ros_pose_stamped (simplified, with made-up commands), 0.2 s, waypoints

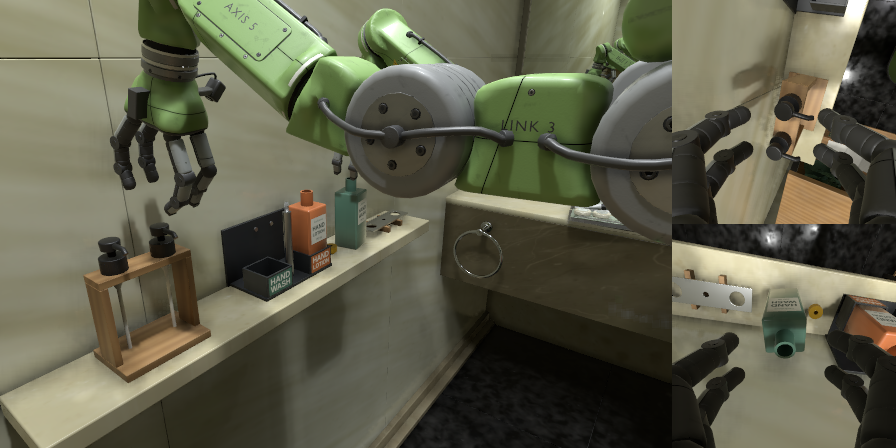R 594 -211 180, 20 4 -98, -19 98 0, 78, tips 18 -47 147, 18 47 147, -18 47 147, -18 -47 147. L 586 233 232, 31 2 -95, -94 -15 -31, 59, tips 18 37 146, 18 -38 147, -18 -37 147, -18 37 146. Base. Camera 67 532 386, 58 -74 -35, -79 -61 -1
right_pose: {position: {x: 0.5942, y: -0.2112, z: 0.1795}, orientation: {x: -0.095, y: 0.990, z: 0.012, w: 0.104}}
right_gripper: {position: 0.0785}
right_thumb: {thumb_x: 0.0184, thumb_y: -0.0475, thumb_z: 0.1470}
right_index: {index_x: 0.0184, index_y: 0.0470, index_z: 0.1468}
right_middle: {middle_x: -0.0184, middle_y: 0.0470, middle_z: 0.1469}
right_ring: {ring_x: -0.0184, ring_y: -0.0468, ring_z: 0.1470}
left_pose: {position: {x: 0.5862, y: 0.2328, z: 0.2320}, orientation: {x: -0.751, y: 0.641, z: -0.114, w: 0.110}}
left_gripper: {position: 0.0589}
left_thumb: {thumb_x: 0.0184, thumb_y: 0.0373, thumb_z: 0.1463}
left_index: {index_x: 0.0184, index_y: -0.0377, index_z: 0.1468}
left_middle: {middle_x: -0.0184, middle_y: -0.0375, middle_z: 0.1467}
left_ring: {ring_x: -0.0184, ring_y: 0.0368, ring_z: 0.1462}
base: {forward: 0.0000, left: 0.0000, turn_left: 0.000}

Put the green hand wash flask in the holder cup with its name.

right_pose: {position: {x: 0.5958, y: -0.2103, z: 0.1707}, orientation: {x: -0.095, y: 0.990, z: 0.012, w: 0.103}}
right_gripper: {position: 0.0730}
right_thumb: {thumb_x: 0.0184, thumb_y: -0.0435, thumb_z: 0.1470}
right_index: {index_x: 0.0184, index_y: 0.0420, index_z: 0.1469}
right_middle: {middle_x: -0.0184, middle_y: 0.0420, middle_z: 0.1469}
right_ring: {ring_x: -0.0184, ring_y: -0.0428, ring_z: 0.1470}
left_pose: {position: {x: 0.5866, y: 0.2329, z: 0.2317}, orientation: {x: -0.751, y: 0.641, z: -0.114, w: 0.110}}
left_gripper: {position: 0.0588}
left_thumb: {thumb_x: 0.0184, thumb_y: 0.0369, thumb_z: 0.1463}
left_index: {index_x: 0.0184, index_y: -0.0380, index_z: 0.1468}
left_middle: {middle_x: -0.0184, middle_y: -0.0380, middle_z: 0.1467}
left_ring: {ring_x: -0.0184, ring_y: 0.0368, ring_z: 0.1463}
base: {forward: -0.0002, left: -0.0001, turn_left: 0.000}
